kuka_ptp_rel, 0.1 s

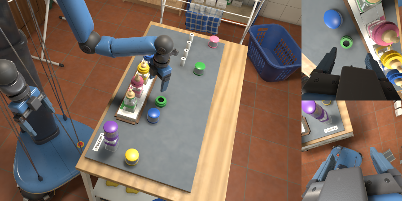R joints -29 -5 138 0 -114 0, 376 -54 1110, 28 16 -95, 48 -88 0, 94. L joints 37 9 102 0 -112 -131, 402 458 1000, -1 0 -100, -100 7 1, 76. Torso joints 831. Base. Camera 985 -129 1950, -44 42 -80, 62 79 7

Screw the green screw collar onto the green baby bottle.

R: PTP_REL {A1 -0.02, A2 0.07, A3 -0.09, A4 -0.01, A5 -0.01, A6 0.01}
L: PTP_REL {A1 0.02, A2 0.76, A3 -3.95, A4 -0.02, A5 3.33, A6 2.94}
